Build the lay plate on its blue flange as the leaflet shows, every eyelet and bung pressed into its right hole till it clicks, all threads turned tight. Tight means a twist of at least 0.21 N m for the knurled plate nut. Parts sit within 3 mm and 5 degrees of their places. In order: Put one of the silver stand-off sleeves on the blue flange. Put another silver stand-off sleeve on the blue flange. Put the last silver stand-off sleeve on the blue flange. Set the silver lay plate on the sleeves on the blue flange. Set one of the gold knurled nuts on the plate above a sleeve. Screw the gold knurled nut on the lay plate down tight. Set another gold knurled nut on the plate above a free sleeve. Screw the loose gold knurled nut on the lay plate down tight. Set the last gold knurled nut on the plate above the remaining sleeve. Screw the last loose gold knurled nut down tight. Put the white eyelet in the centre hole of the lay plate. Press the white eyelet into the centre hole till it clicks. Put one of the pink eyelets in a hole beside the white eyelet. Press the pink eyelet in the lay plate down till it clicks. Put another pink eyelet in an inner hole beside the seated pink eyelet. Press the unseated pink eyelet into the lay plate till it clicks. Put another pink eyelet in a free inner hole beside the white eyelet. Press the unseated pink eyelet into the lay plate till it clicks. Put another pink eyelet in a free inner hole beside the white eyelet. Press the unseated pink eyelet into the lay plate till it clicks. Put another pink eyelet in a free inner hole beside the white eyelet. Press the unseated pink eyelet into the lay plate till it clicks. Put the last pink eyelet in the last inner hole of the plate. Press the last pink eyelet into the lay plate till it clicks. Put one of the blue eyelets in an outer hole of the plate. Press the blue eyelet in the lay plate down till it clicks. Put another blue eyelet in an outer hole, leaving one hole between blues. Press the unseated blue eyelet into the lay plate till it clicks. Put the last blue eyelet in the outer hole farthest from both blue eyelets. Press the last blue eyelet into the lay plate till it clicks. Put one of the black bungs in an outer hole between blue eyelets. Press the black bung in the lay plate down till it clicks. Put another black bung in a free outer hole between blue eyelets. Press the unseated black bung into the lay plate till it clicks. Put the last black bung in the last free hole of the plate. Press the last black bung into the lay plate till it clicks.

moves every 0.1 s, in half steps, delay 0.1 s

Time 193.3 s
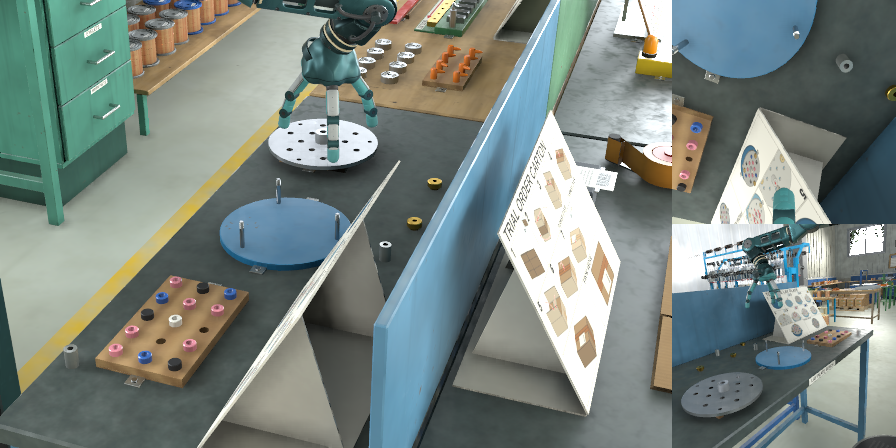C530 R502676632500600500590500456148t500416653i573542653m427542653e455599617

hold
R506506500501496496500t500506500i495497500m505497500
R513516498502488491500t500512500i490494500m510494500
R513516498502488491500i490494500m510494500
R507510498t500509500i491495500m509495500
Rt500506500i491495500m509495500
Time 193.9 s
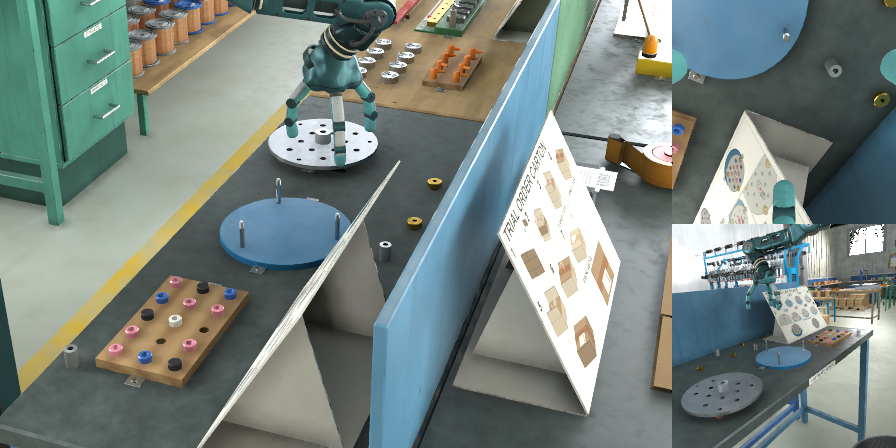C530 R504679632504600502592496462129t500427653i563536653m437536653e455601617

R500500500t500505500i491495500m509495500
Rt500505500i491495500m509495500
Rt500507500i491495500m509495500
Rt500508500i490495500m510495500
Rt500508500i490494500m510494500
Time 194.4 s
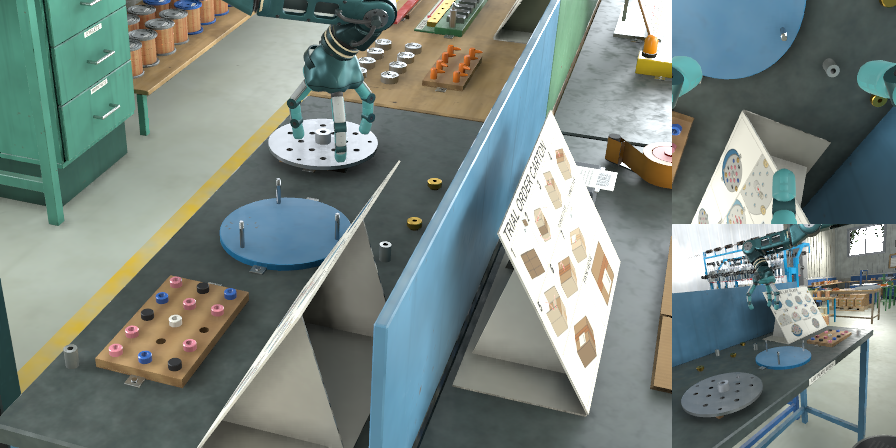C530 R504679632505600502592496462103t500436653i550529653m450529653e455602617

R501502498501498498500t500508500i490494500m510494500
R504506498501494496500t500508500i490494500m510494500
R510512498501490493500t500508500i490494500m510494500
R511518499502486491500t500508500i489494500m511494500
R515524497502482489500t500511500i489494500m511494500e493540499
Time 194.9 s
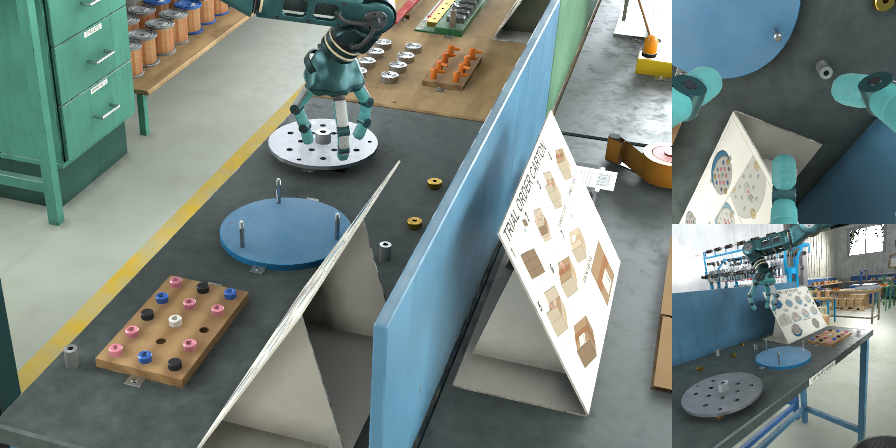C530 R505681632508600503594493467073t500449653i536521653m464521653e455602617

R520528496503476484500t500512500i489494500m511494500e494546498
R520534496504472483500t500512500i495497500m505497500e490552496
R520536496503468481500t500513500i495497500m505497500e484556497
R518538494503464479500t500513499e483564498
R512540495503460479500t500506498i490494496m510494496
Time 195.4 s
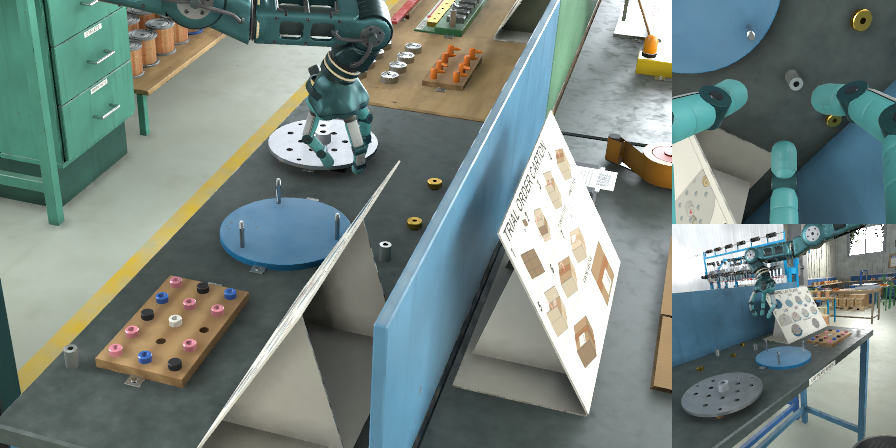C530 R510689631521597509597480489044t500467653i525514653m475514653e452614616

R507540492500456479500t500519492i474485486m526485486
R499542492500452479500t500502500i497498499m503498499
R492540491497448479500t500512496i489493494m511493494
R482540487496446480500t500493504i515509507m485509507
R471536485493446483500
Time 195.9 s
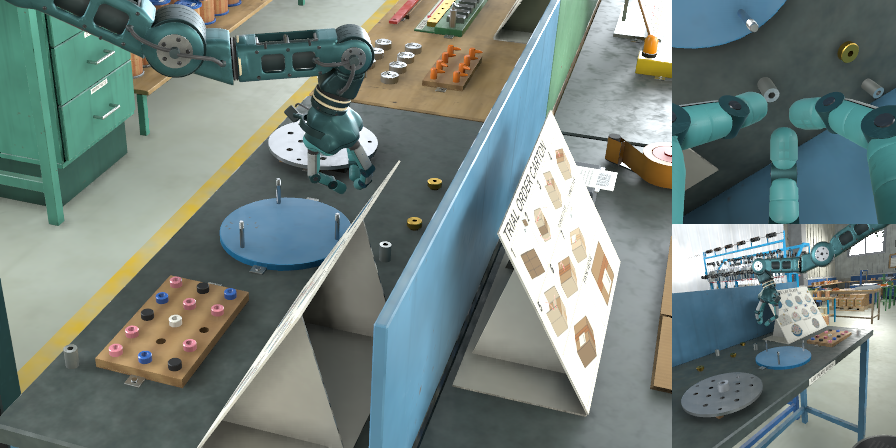C530 R511699629532592521588463529012t500481649i510506647m490506647e444633615

R459534483492444485500
R449532480489444488500
R439530476486444488500
R431524472484446491500
R423520467483446496500
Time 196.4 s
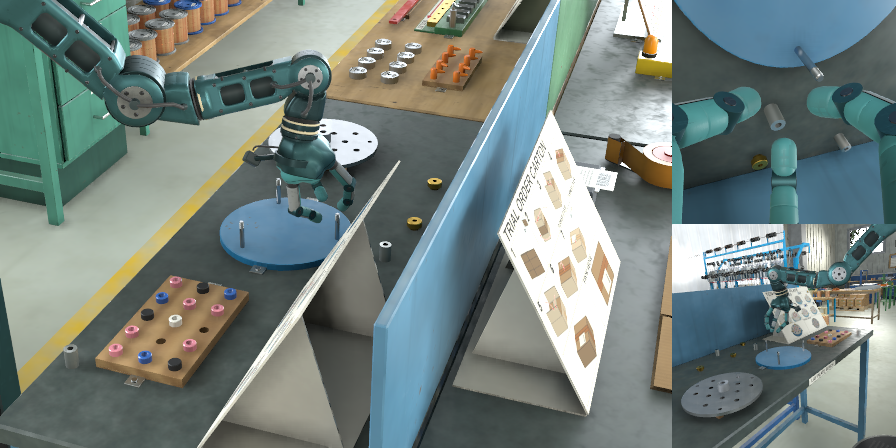C530 R499707624530591528558459570036t500474652i523513652m477513652e428652613

R417514465482448500500
R412510461480452501500
R411504460479454503500
R408500457478458504500
R408496457479462506500
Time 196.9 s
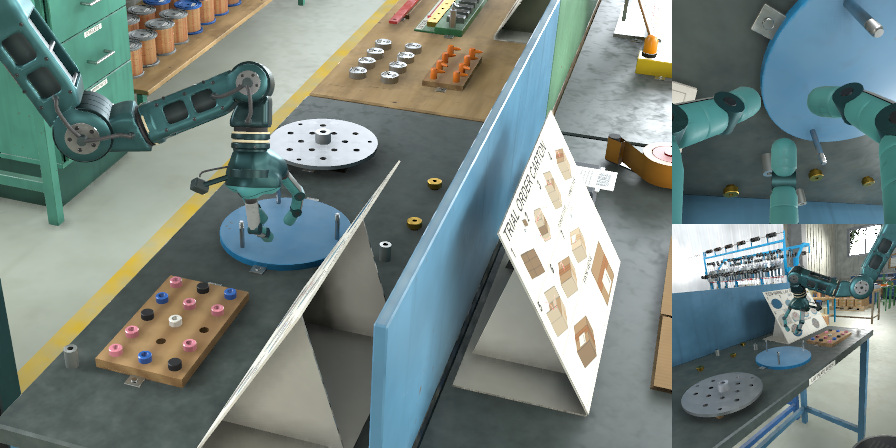C530 R476710614519596523522473594036t500474652i523513652m477513652e408666611

R409492458479464509500
R415488461481468510500
R419486462481472510500
R425486464484478510500
R434484469485482508500
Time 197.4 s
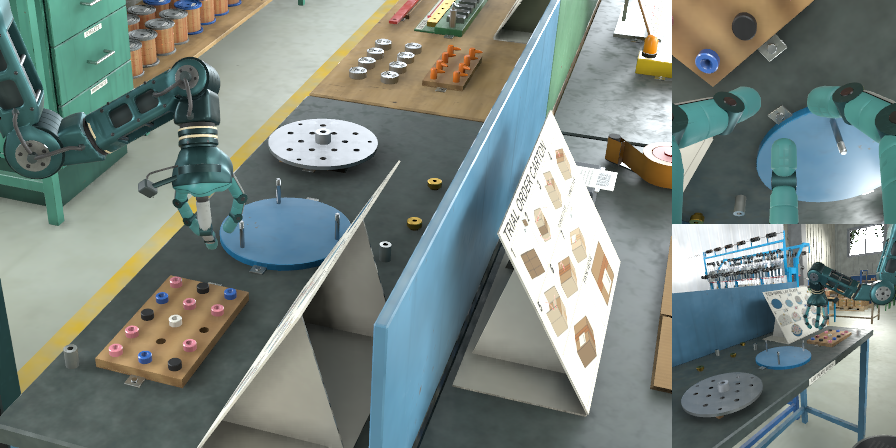C530 R453707603507599510495491599036t500474652i523513652m477513652e389673609

R444484473488484508500
R455488479491486508500
R465490483492490506500
R476492487493494505500
R487496494
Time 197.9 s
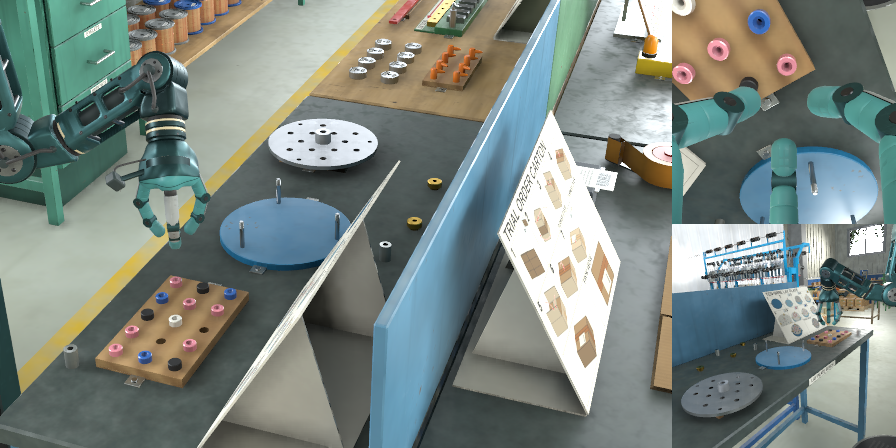C530 R441704596501600501483499599036t500474652i523513652m477513652e378674607

hold
hold
R490500484
R478500465
R460500442503496500500
